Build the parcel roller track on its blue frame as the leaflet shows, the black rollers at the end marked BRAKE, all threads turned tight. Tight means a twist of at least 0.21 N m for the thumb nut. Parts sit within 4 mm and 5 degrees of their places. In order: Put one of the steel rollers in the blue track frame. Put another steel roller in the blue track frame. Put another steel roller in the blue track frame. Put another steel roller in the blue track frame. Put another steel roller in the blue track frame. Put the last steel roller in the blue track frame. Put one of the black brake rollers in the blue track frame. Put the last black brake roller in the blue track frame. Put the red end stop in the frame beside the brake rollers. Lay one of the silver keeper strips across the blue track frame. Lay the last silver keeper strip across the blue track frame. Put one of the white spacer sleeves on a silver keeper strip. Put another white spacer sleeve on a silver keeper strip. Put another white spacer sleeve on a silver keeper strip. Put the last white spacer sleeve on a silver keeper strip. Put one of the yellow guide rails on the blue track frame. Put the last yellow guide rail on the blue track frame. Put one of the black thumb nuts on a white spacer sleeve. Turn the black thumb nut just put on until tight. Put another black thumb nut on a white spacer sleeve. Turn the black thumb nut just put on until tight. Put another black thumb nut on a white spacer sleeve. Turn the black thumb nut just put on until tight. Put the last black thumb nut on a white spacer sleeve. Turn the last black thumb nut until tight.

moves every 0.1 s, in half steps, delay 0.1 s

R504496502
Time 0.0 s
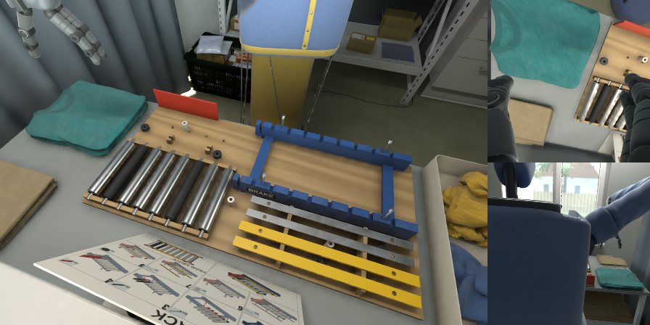C554 R379589409500600501599500489152t500408677i515590678m485590678e373472515

hold
R501498503
Re493502497
Re489498495
R504498502e489496495
Re487496495
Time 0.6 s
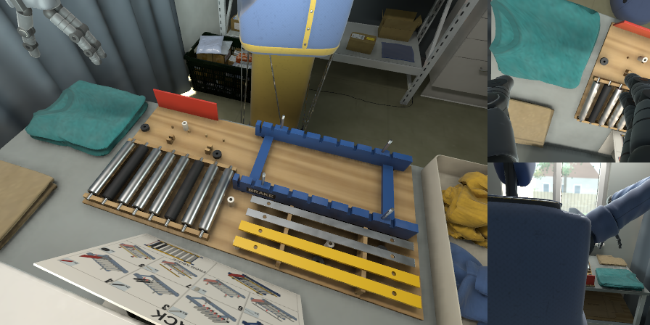C554 R379589409500600501599500489152t500408677i515590678m485590678e372471514

Re487494495
Re485492494
Re483492493
Re484488491
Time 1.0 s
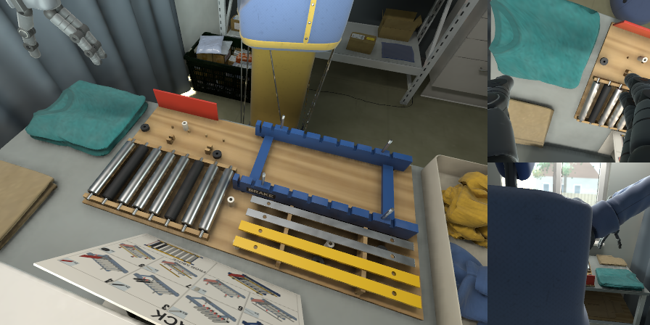C554 R379589409500600501599500489152t500408677i515590678m485590678e370468513

Re484488491
Re484488491
Re484488491
Re484488491
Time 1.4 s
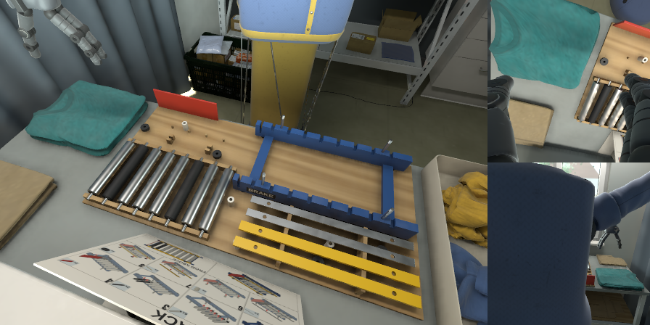C554 R379589409500600501599500489152t500408677i515590678m485590678e367464510

Re482490490
Re482490490
Re484488491
Re485488489
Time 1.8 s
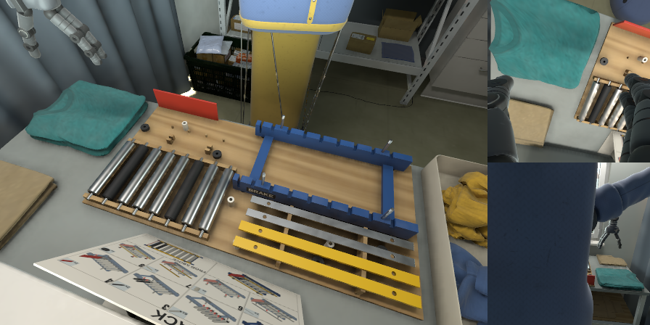C554 R379589409500600501599500490152t500408677i515590678m485590678e364460508

R504496502e485488489
Re485488489
Re485488489
Re485488489
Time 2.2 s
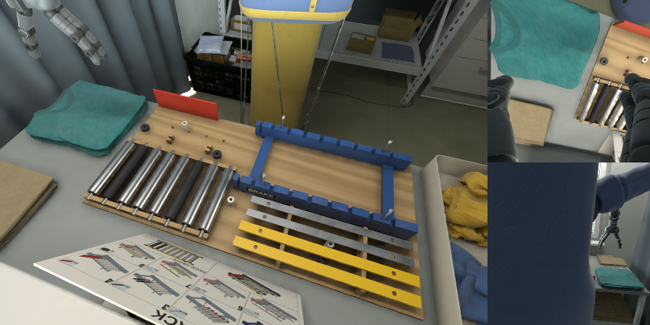C554 R379589409500600501599500490152t500408677i515590678m485590678e362456505

Re487490490
Re488492493
Re491496496
R504494502e491496496
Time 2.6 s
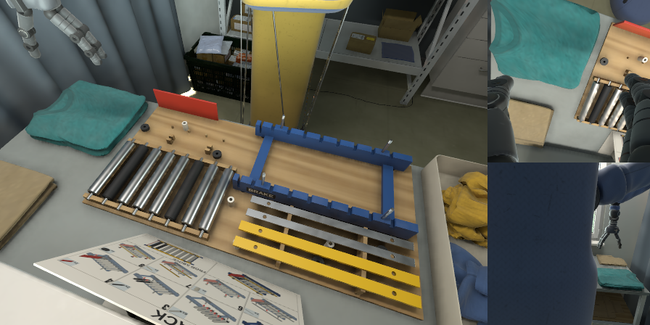C554 R379589409500600501599500490152t500408677i515590678m485590678e359453503

Re493498497
R502494501e494498498
Re494502498
hold
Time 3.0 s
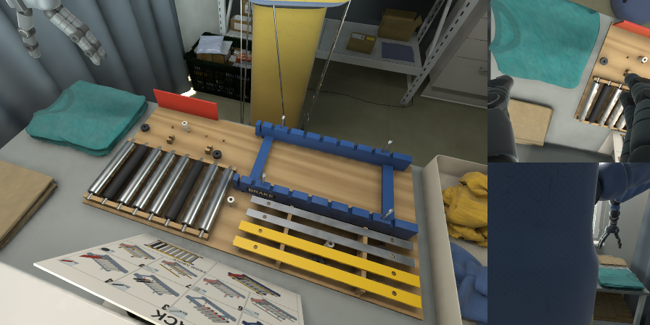C554 R379589409500600501599500490152t500408677i515590678m485590678e359452502

hold
hold
hold
hold
B500506498
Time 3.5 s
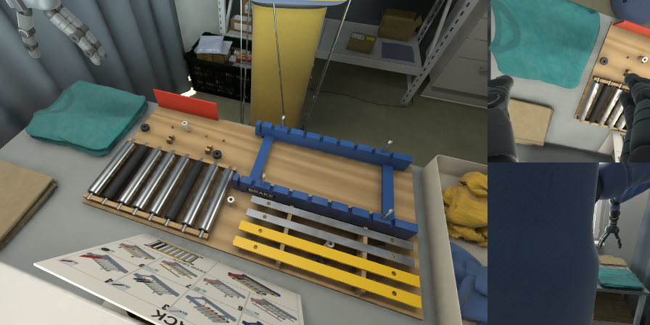C554 R379589409500600501599500490152t500408677i515590678m485590678e358451502

B500517495
B500528492
B500538489
B500547486
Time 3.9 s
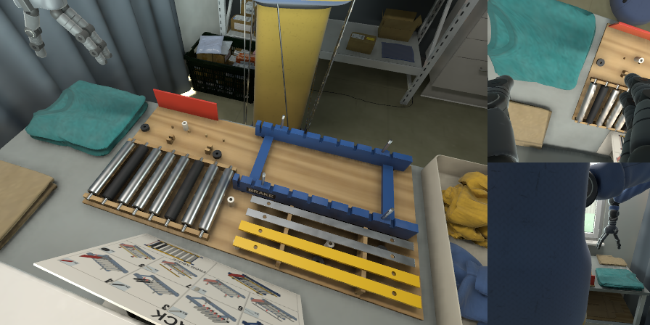C554 R386589411500600501599500488152t500408677i515590678m485590678e370451505

B500555484
B500560483
B500563482
B500563482
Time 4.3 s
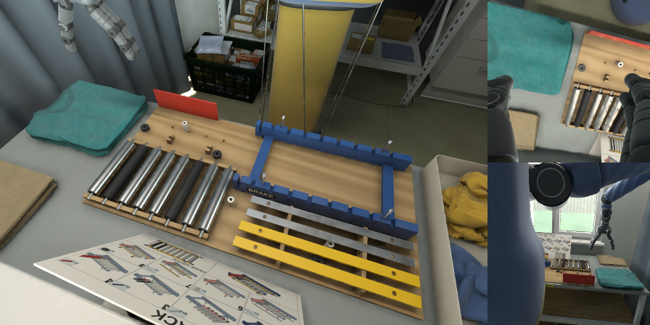C554 R406589417500600501599500483152t500408677i515590678m485590678e395451512

B500562483
B500558484
B500552485
B500544487
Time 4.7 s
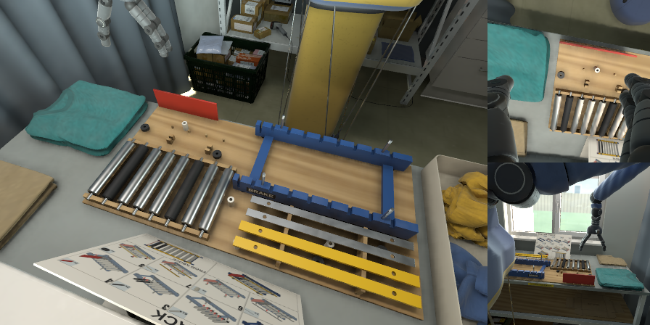C554 R428589421500600501597500478152t500408677i515590678m485590678e421451517

B500534490
B500524493
B500512497
hold
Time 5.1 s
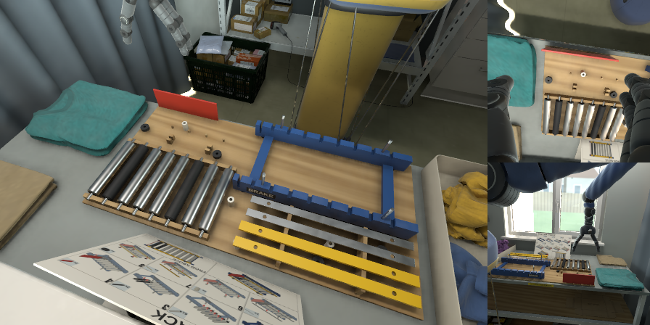C554 R438589423500600501597500475152t500408677i515590678m485590678e431452519

hold
hold
hold
hold
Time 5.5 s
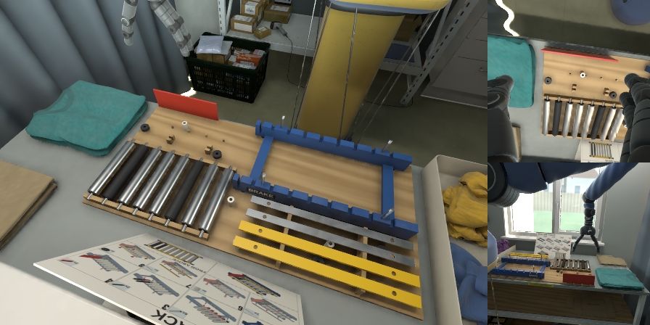C554 R438590423500600501597500475152t500408677i515590678m485590678e432451519

R506496502
R501498503
hold
R499498502
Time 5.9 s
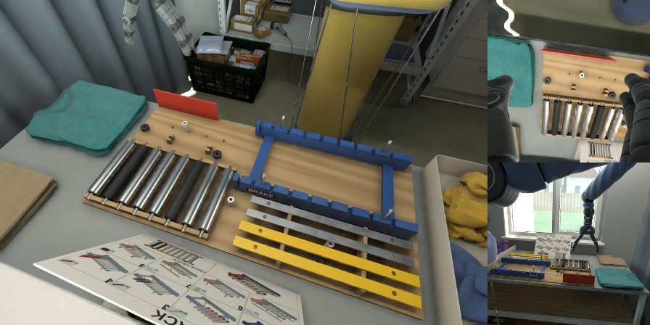C554 R439589423500600501597500475152t500408677i515590678m485590678e432451519

R498496504
R498496504500502500500
R498496504
R498496506498502499500
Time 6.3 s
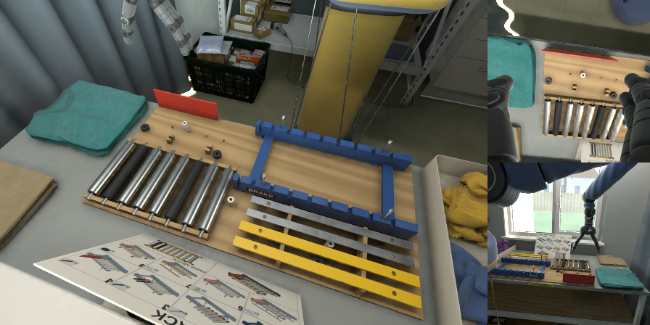C554 R438589424500600501597500474152t500408677i515590678m485590678e432451519

R497496507
R497498507500502500500e495516511
R495498507500502500500
R493498506498502499500
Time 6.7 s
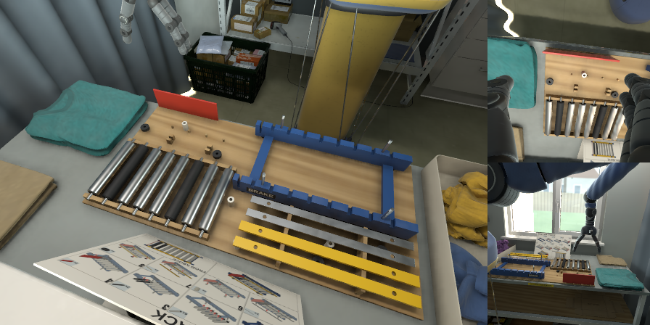C554 R436589425501600500596499473152t500408677i515590678m485590678e432453522

R494496508498504499500
R494498508e496514514
R492498508499502502500e494518515
R492500509500504500500e495516517
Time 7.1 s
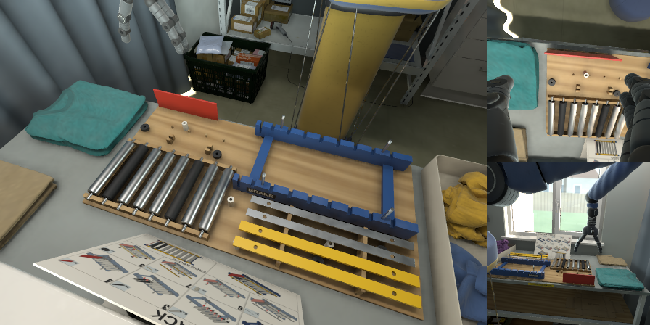C554 R434590426501600499596498471152t500408677i515590678m485590678e431455525

R492498509498504499500e497516516
R493500510498504499500e497516516
R492500509498504499500e497516516
R492500509498504499500e497520512
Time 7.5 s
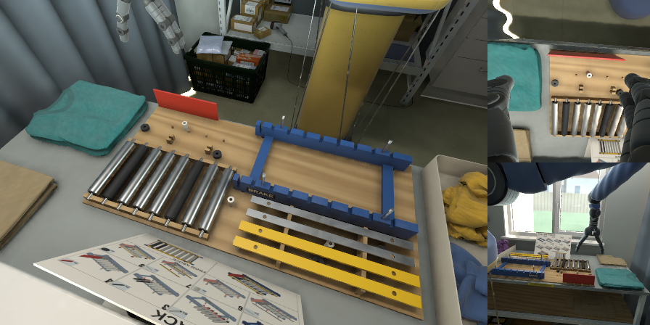C554 R432590428502600498595497468152t500408677i515590678m485590678e431457529

R492500509498504499500e497520516
R493502510499504497500e497520518
R493504510e495522511
R492504509498504499500e496522514
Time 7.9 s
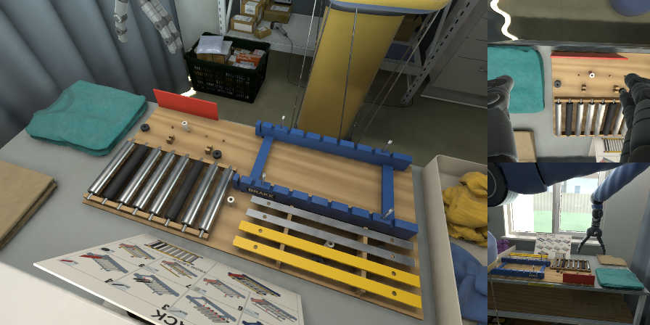C554 R429591430504600497594495465152t500408677i515590678m485590678e431461533

R492504509498504499500e497524518
R493504510499504497500e496524514
R494504508499504497500e496524514
R494506508499504497500e496526516
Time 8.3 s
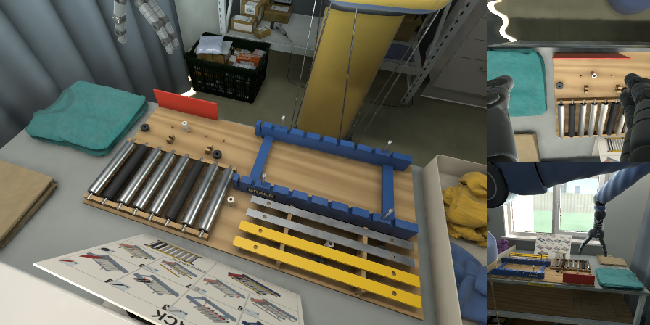C554 R427593432506600495592493462152t500408677i515590678m485590678e431465537

R495508507e495526517
R495508507498502499500e496526514
R497508507497504497500e497528512
R498508506497504497500e496528514
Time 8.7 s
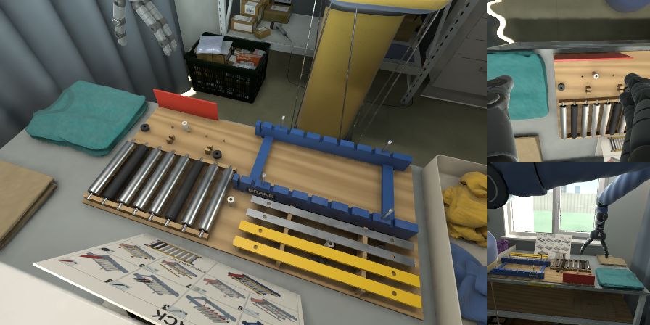C554 R425595434507600494591491460152t500408677i515590678m485590678e430470540

R498510506499502497500e495530511
R498510504499502497500e495530507
R499510502499504497500e495530507
R499510502497502497500e497530507
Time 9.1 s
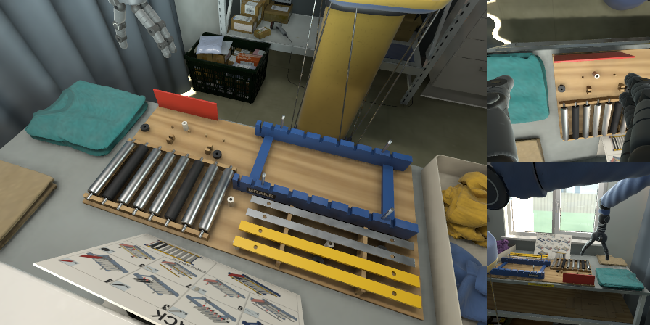C554 R424598434510599492590488458152t500408677i515590678m485590678e429476542

R500512500498502495500e496530505
R501512498e495528502
R502512496499502497500e495528502
R503512497497502497500e497530503
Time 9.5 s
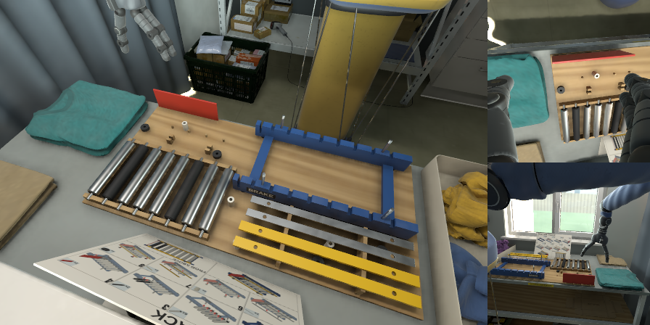C554 R424602434513599491589484457152t500408677i515590678m485590678e429482544

R504512495497500497500e496532500
R504512495499500497500e494532498
R503512493500500496500e493532495
R506512492e494528489
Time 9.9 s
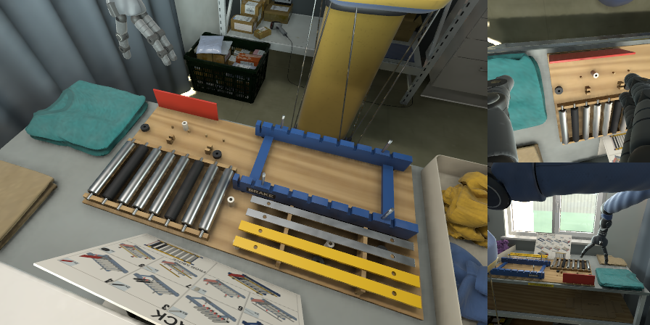C554 R424605432516598489588481457152t500408677i515590678m485590678e428489544

R507510490499500497500e495526491
R507510490499500497500e495528491
R505510487497500497500e496526490
R505510487497498497500e495524491
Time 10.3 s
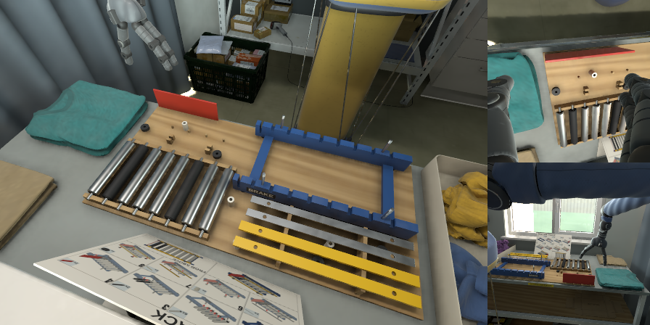C554 R425608430518598489588478457152t500408677i515590678m485590678e427493542

R505508487499498497500e494524489
R506508485e494522484
R509510484499498497500e494520484
R507506483e494522482
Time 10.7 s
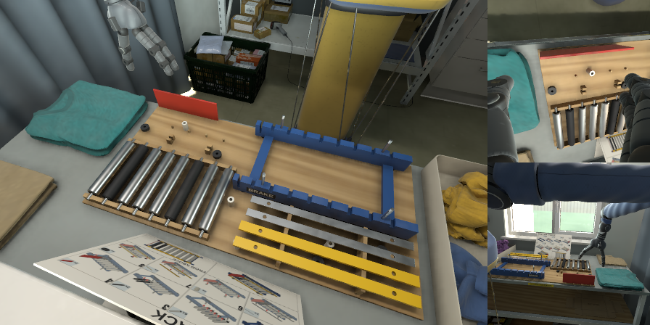C554 R426611426521597488588476458152t500408677i515590678m485590678e426499539

R507504483499498497500e494520482
R508504482e493518480
R506504481500498500500e493518475
R506502481498496499500e494516478
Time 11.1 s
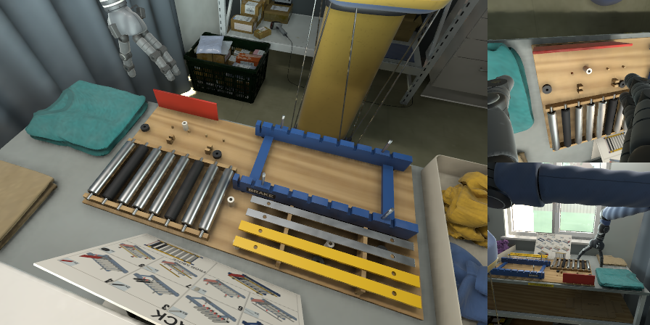C554 R427613423523596487588474459152t500408677i515590678m485590678e425502537

R508500482499496497500
R505498483
R503498482500498500500
R504498480500496500500
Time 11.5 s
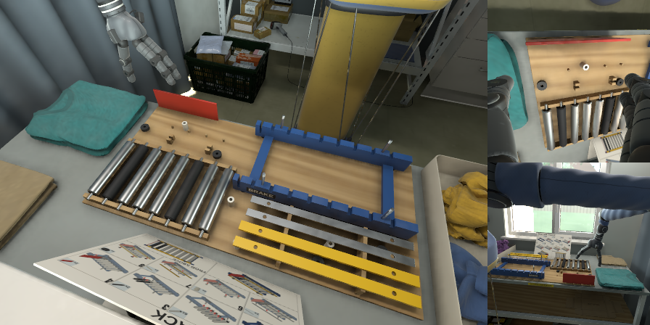C554 R427614418525596488588472462152t500408677i515590678m485590678e423505531

R506498481500496500500
R503496482
R503496482499498502500
R503494482499496502500
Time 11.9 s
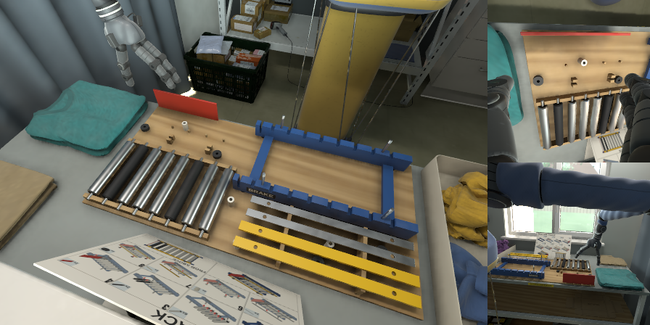C554 R427614413525596488589472464152t500408677i515590678m485590678e423506527

R501492483500496500500e497504477
R500492485500496500500
R500492485501496503500
R500492485
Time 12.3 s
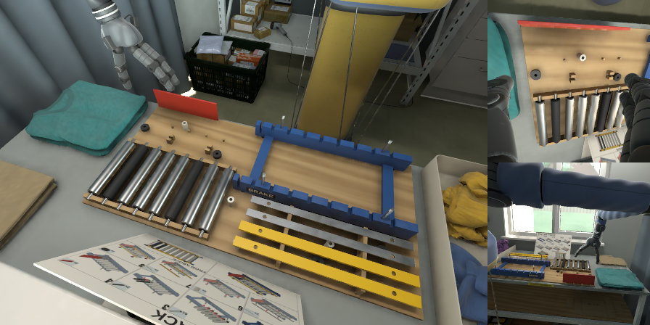C554 R427613409525596489590472466152t500408677i515590678m485590678e422507523

R499490487501498503500
R497490488501498503500
R497488486501498503500
R498488488501498503500
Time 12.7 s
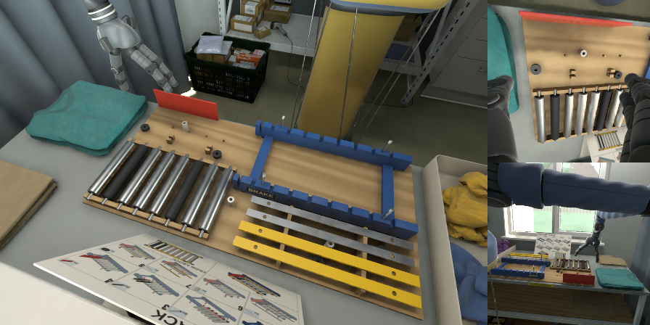C554 R426612406524597490591474468152t500408677i515590678m485590678e421508518

R498490490501498503500
R495490491501498503500
R495488491503498503500
R497486492503498503500
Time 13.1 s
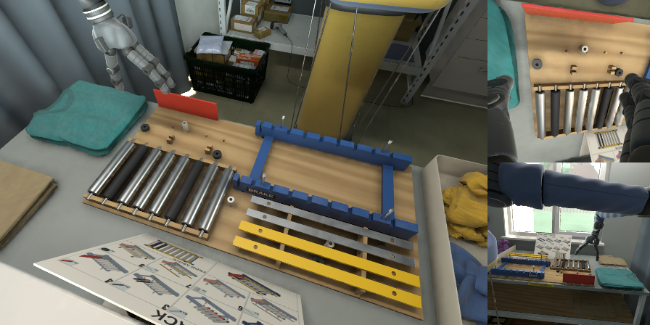C554 R425611403523597491592476469152t500408677i515590678m485590678e421509516

R495486491500498504500
R494488493500498504500
R495486496501498503500
R496486494501498503500
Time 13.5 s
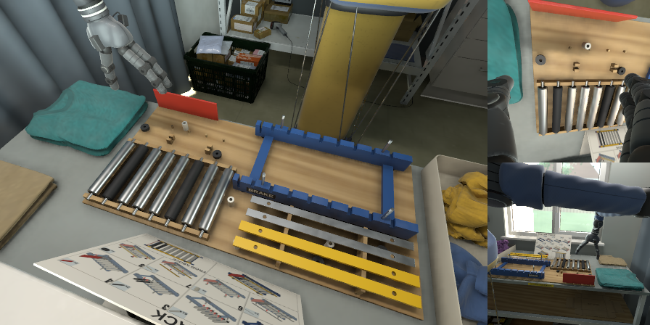C554 R423609401520598493593479470152t500408677i515590678m485590678e421509513

R494488493503498503500e496482483
R495488496
R493482495503500503500
R493480497502500505500
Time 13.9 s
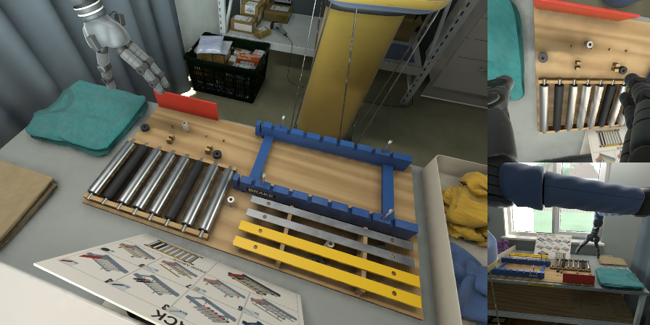C554 R421607400519598495594481471152t500408677i515590678m485590678e421507510

R494486498
R496490498501498503500
R494490498
R496490498
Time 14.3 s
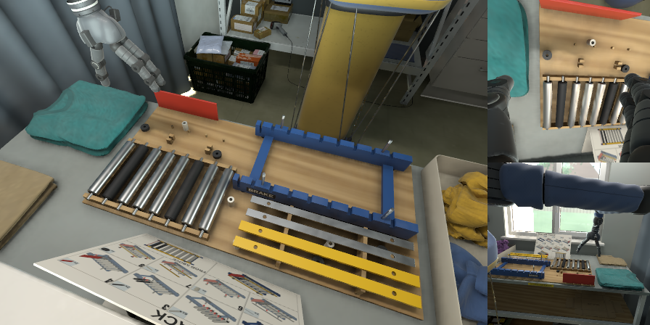C554 R419604399516599496594483472152t500408677i515590678m485590678e421506508

R498490499501500503500
R498490499
R498490499
R500492500
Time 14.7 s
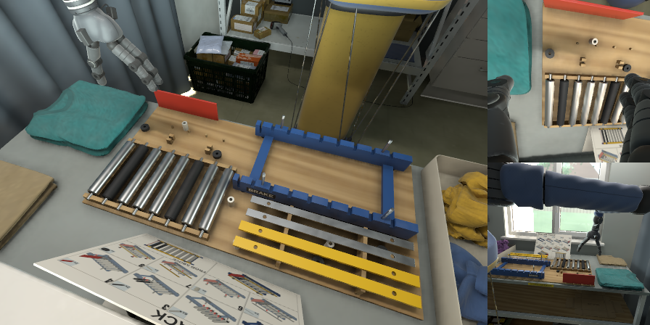C554 R418603398515599496595484472152t500408677i515590678m485590678e421506507

R500492500501500503500
R500492500
R502494501
hold
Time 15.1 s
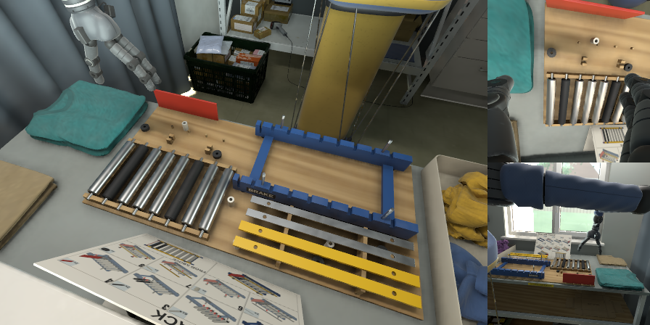C554 R417602398514599497595485472152t500408677i515590678m485590678e421506507

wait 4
R506494502
hold
R506494502
Re501472498
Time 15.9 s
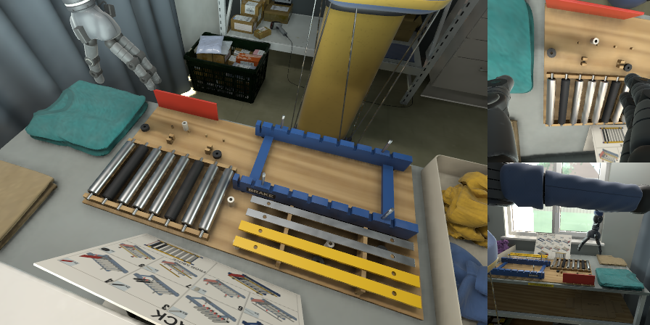C554 R418602398514599497595485472152t500408677i515590678m485590678e421506507

hold
hold
R494502493t500508500i500492500m500492500
R489510485499500497500t500512500i500488500m500488500
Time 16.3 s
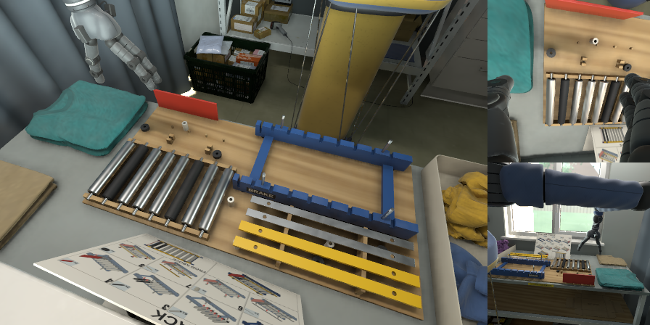C554 R418602398514599497595485472152t500409677i515590678m485590678e420502506

R487514479t500511500i500489500m500489500
R486514481499500497500t500509499i500490499m500490499
R486512481499500497500t500507499i500489499m500489499
R486512481497502497500t500506500i500489500m500489500
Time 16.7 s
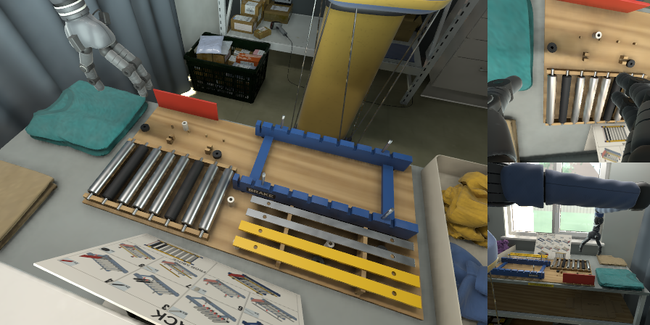C554 R414606394517598496594483472128t500423677i515574678m485574678e420503501

R486512481t500506500i500488500m500488500
R485512483498500499500t500507500i500488500m500488500
R486512481499500497500t500508500i500488500m500488500
R487514479t500508500i500488500m500488500
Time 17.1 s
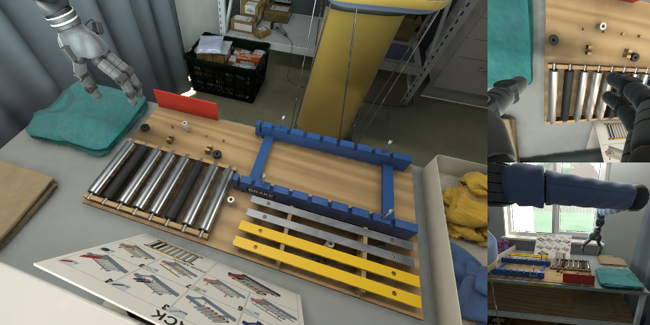C554 R411609389519598495594481472108t500430677i515561678m485561678e421503497

R487514479499500497500t500509500i500488500m500488500
R486512481497502497500t500509500i500488500m500488500
R486512481t500510500i500488500m500488500
R485512483498500499500t500510500i500488500m500488500
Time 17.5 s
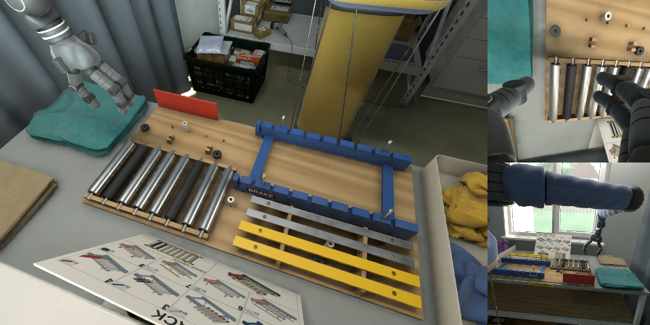C554 R407613384522597494593477471081t500442677i515545678m485545678e421504489

R486512481499500497500t500510500i500488500m500488500
R489514480499502497500t500512500i500488500m500488500
R487514479496502498500t500512500i500495500m500495500
R486512481496500498500t500512500i500495500m500495500e502502464
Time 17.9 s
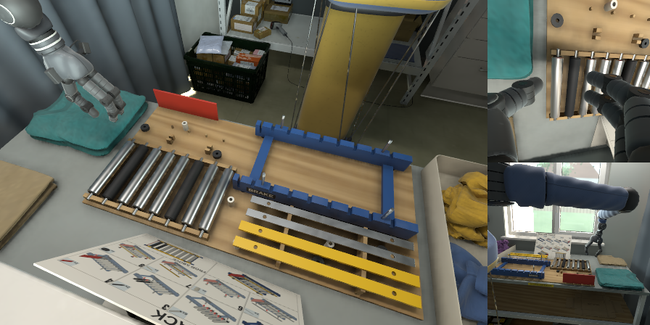C554 R403617379524597493592475471053t500455677i515531678m485531678e422506483

R486512481499500497500t500512500i500497500m500497500
R486512481499500497500t500502500i500498500m500498500
R488514482499502497500t500508498i500492498m500492498
R486512481498502499500t500502500i500499500m500499500
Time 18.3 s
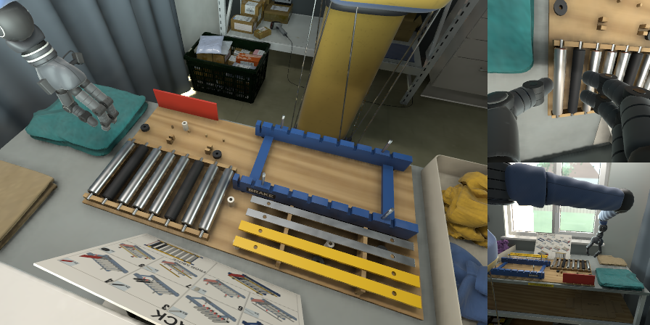C554 R399620375527596492591472471039t500466677i515528678m485528678e423507476

R486512481498500499500t500509498i500495499m500495499
R486512481499500497500t500501501i500503501m500503501
R486512481499502497500t500504500i500498500m500498500
R489512480498502499500t500499501i500503501m500503501
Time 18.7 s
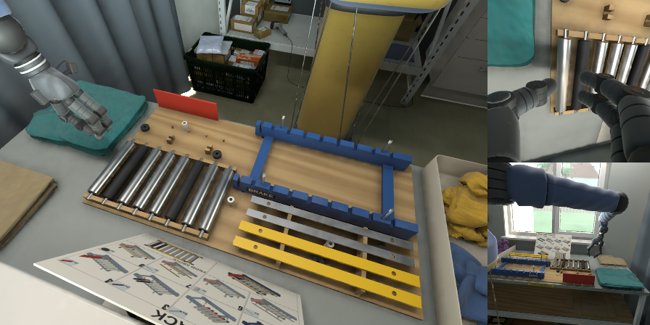C554 R395624370529595491591470470030t500472676i515525678m485525678e425509467

R486512481496500498500
R486512481497500497500
R487514484
R490512483498502499500
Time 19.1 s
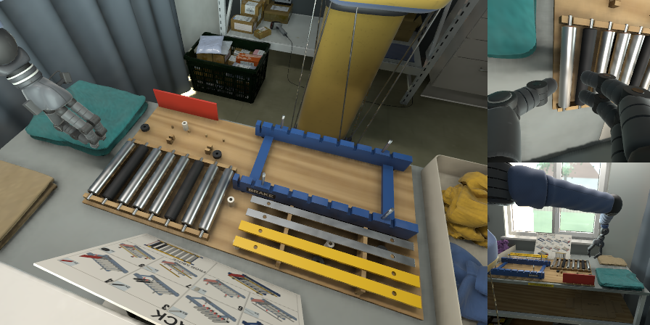C554 R392627366531595490590467470032t500472676i515526678m485526678e427511461

hold
R502496501500500500500
hold
R504496502
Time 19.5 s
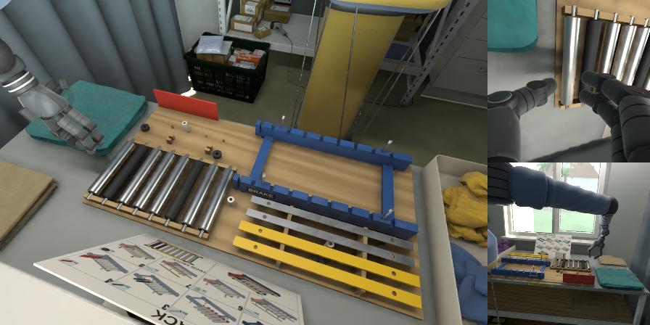C554 R390629363532594489589466470032t500472677i515527678m485527678e428512457

hold
R506500502
R511514500
R518534499
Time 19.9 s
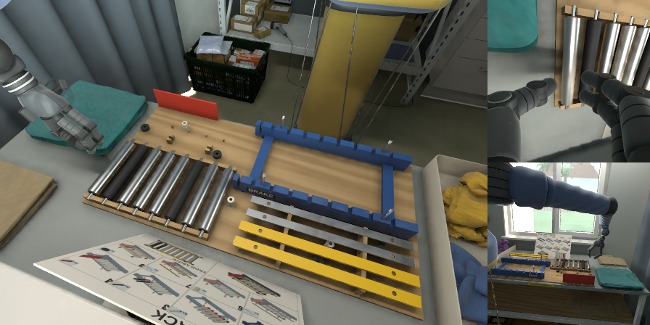C554 R390629363532594489589466470032t500472677i515527678m485527678e428512456

R525558498
R529570497502502501500
R527564498
R521546496
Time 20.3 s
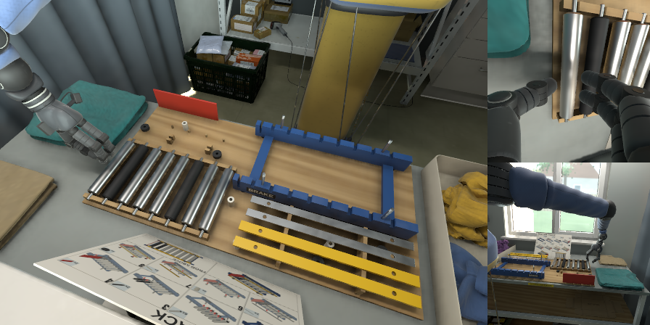C554 R395644362532594490589467469032t500472677i515527678m485527678e430521454

R516530498
R513520501
R507510503e507510483
hold
